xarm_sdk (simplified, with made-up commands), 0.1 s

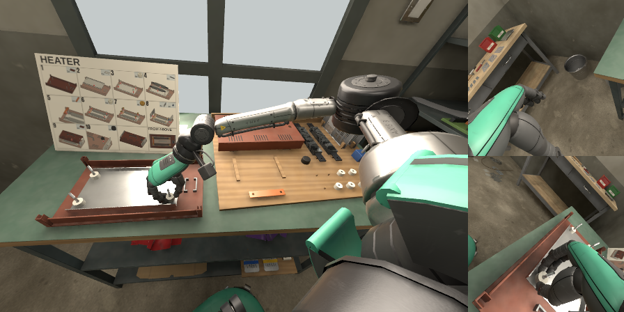R 429 -81 33, 0 1 -100, 23 97 1, 14, tips 15 32 124, 24 61 126, 6 60 125, -10 42 56, -22 42 51. L 378 424 166, -1 0 -100, -85 -52 1, 96, tips 15 12 123, 21 -106 124, 4 -106 125, -13 -107 122, -28 -104 102. Base. Head -35 37. Camera 140 -50 449, 55 -46 -70, -57 -82 9
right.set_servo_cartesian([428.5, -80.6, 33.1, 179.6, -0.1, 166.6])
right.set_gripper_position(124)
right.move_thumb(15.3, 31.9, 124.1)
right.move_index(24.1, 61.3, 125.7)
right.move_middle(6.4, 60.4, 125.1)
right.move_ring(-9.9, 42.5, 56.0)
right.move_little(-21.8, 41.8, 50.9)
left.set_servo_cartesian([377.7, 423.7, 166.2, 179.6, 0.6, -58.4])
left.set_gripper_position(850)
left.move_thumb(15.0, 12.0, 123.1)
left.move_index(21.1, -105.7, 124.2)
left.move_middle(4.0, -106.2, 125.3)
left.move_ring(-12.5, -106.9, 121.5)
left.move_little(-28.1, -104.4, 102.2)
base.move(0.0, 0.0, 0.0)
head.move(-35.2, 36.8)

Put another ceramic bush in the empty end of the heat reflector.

right.set_servo_cartesian([428.7, -80.3, 29.0, 179.6, -0.1, 166.5])
right.set_gripper_position(133)
right.move_thumb(15.3, 30.8, 124.2)
right.move_index(23.8, 62.3, 125.6)
right.move_middle(6.3, 61.4, 125.1)
right.move_ring(-9.9, 41.4, 56.0)
right.move_little(-21.2, 41.4, 51.7)
left.set_servo_cartesian([377.5, 423.8, 166.2, 179.6, 0.6, -58.4])
base.move(0.1, 0.0, 0.0)
